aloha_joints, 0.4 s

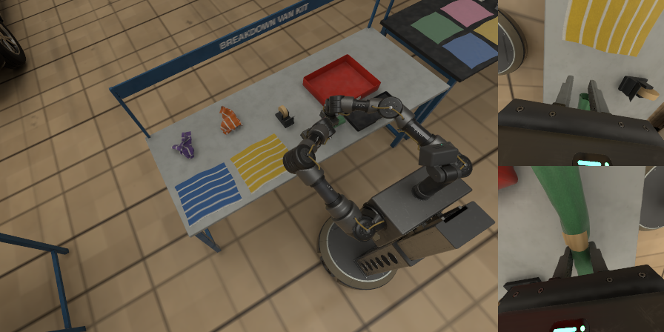R joints 108 -9 -125 51 -70 37 60, 639 -42 77, 1 0 -100, -100 -1 -1, 30. L joints 123 19 -118 104 -65 12 84, 570 158 141, 26 0 -97, 97 1 26, 28. Torso joints 605. Base. Camera 15 696 1407, 43 -15 -89, -48 -87 -9
[2.147, 0.337, -2.052, 1.811, -1.141, 0.202, 1.461, 0.26, 1.889, -0.156, -2.185, 0.892, -1.229, 0.649, 1.053, 0.27, 0.605, 0.000, 0.000, 0.000]

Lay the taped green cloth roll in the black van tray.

[2.147, 0.337, -2.052, 1.814, -1.141, 0.200, 1.464, 0.26, 1.930, 0.013, -2.143, 1.101, -1.224, 0.571, 1.081, 0.18, 0.606, 0.000, 0.000, 0.000]
